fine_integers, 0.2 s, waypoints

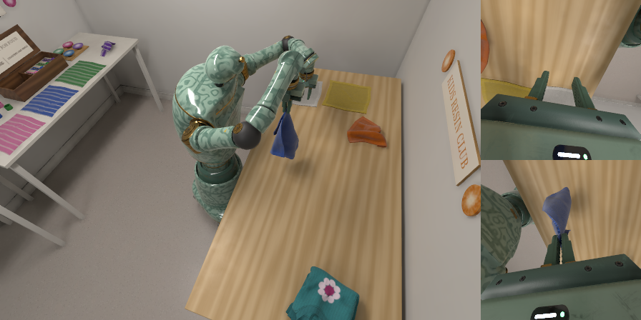R 432 -53 1167, 0 0 -100, 100 -7 0, 6. L 451 241 1005, 0 0 -100, -100 2 0, 46. Base. Camera 588 -836 1894, -27 54 -80, 93 34 -8
43177,-5303,116667,-22950,-21435,52,572,45090,24074,100461,-22036,22381,84,4568,0,0,0

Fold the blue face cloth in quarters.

44130,-2183,116415,-22760,-21633,61,727,45165,25221,100704,-22137,22288,90,4568,-2,1,1
